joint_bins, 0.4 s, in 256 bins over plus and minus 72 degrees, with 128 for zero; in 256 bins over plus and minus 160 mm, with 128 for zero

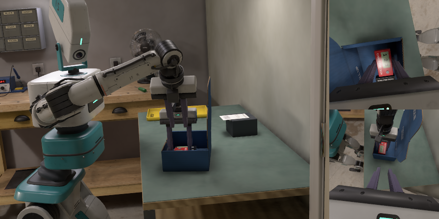R joints 118 57 -98 76 129 -97 -64, 489 -289 210, 1 50 -86, 100 -1 0, 29. L joints 104 -7 -101 65 108 -85 -21, 468 -90 39, 0 0 -100, -100 1 0, 54. Torso joints 275. Base. Camera 625 -1552 548, -14 96 -23, 99 12 -7

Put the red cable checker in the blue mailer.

128 128 128 128 128 128 128 58 125 128 126 128 125 131 128 138 128 128 128 128
